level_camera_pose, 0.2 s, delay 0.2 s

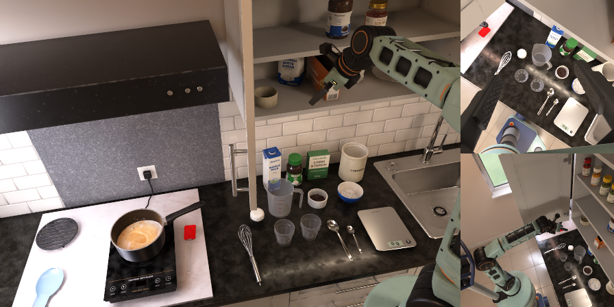R 229 509 905, -34 80 49, 60 -21 77, 80. Camera 2117, -4 62 78, 100 6 0
R557627476466580549560479577080

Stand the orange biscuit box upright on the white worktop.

R577644495466567566580484558080
